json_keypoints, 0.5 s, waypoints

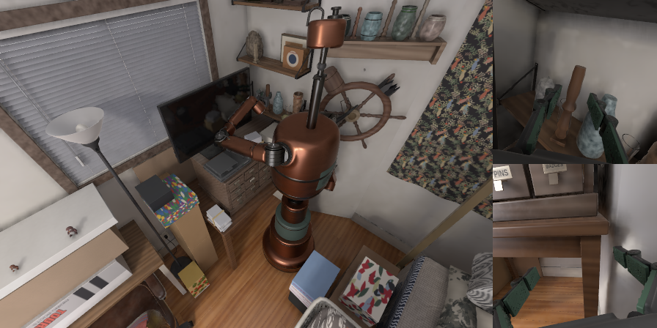R 163 -356 707, 98 14 -15, 17 -97 19, 138. L 551 -275 1460, 50 -86 -10, -86 -50 0, 56. Camera -500 924 2256, 54 -47 -70, -70 -71 -6
{"right": {"points": [45.2, -372.9, 725.1, 149.3, -279.6, 692.0, 176.0, -432.4, 721.6]}, "left": {"points": [490.7, -171.8, 1472.4, 518.2, -293.9, 1460.1, 583.6, -255.8, 1460.4]}}

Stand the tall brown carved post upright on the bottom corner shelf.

{"right": {"points": [45.0, -372.6, 725.2, 149.1, -279.3, 692.0, 175.7, -432.2, 721.6]}, "left": {"points": [454.6, -108.0, 1487.1, 466.0, -239.0, 1474.6, 561.7, -184.3, 1474.9]}}
